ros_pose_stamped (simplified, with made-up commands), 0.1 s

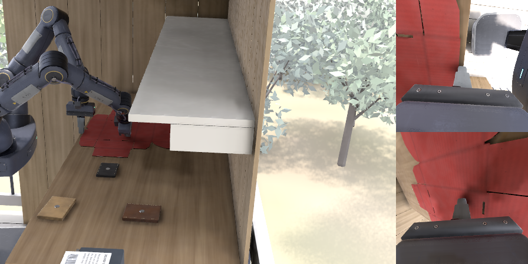R 566 -28 15, 8 58 -81, -10 -80 -59, 0. L 371 16 12, -1 0 -100, -99 12 1, 0. Base. Camera 583 -1995 836, 13 92 -38, 99 -12 5
right_pose: {position: {x: 0.5665, y: -0.0285, z: 0.0153}, orientation: {x: -0.949, y: 0.059, z: -0.023, w: 0.308}}
right_gripper: {position: 0.0000}
left_pose: {position: {x: 0.3713, y: 0.0158, z: 0.0123}, orientation: {x: 0.662, y: -0.749, z: -0.005, w: 0.003}}
left_gripper: {position: 0.0000}
base: {forward: 0.0000, left: 0.0000, turn_left: 0.000}

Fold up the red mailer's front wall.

right_pose: {position: {x: 0.5651, y: -0.0301, z: 0.0020}, orientation: {x: -0.952, y: 0.062, z: -0.019, w: 0.299}}
left_pose: {position: {x: 0.3770, y: 0.0154, z: 0.0218}, orientation: {x: 0.663, y: -0.749, z: 0.001, w: -0.001}}
left_gripper: {position: 0.0003}
base: {forward: 0.0001, left: 0.0000, turn_left: 0.000}
